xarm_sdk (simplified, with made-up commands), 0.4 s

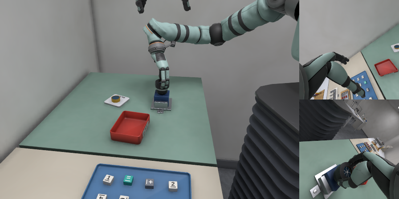R 411 -324 99, 0 0 -100, -5 100 0, 46, tips 14 9 105, 18 67 105, 3 68 105. L 463 -72 397, 0 0 -100, -100 0 0, 81, tips 13 10 103, 18 -89 104, 3 -90 105. Base. Camera 558 409 448, -11 -86 -49, -99 13 0
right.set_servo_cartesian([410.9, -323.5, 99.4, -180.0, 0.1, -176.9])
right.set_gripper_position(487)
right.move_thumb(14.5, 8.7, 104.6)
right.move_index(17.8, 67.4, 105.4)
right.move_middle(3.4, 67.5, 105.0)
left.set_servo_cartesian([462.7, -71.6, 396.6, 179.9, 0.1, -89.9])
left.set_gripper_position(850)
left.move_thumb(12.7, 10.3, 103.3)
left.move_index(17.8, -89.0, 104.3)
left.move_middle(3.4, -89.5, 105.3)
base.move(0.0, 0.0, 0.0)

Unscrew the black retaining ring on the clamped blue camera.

right.set_servo_cartesian([412.0, -323.0, 101.7, -179.8, 0.0, -124.7])
right.set_gripper_position(325)
right.move_thumb(13.2, 35.5, 99.5)
right.move_index(17.3, 52.2, 103.3)
right.move_middle(3.3, 60.6, 104.1)
left.set_servo_cartesian([462.9, -71.1, 396.5, 179.8, 0.1, -89.9])
base.move(-0.1, 0.0, 0.0)
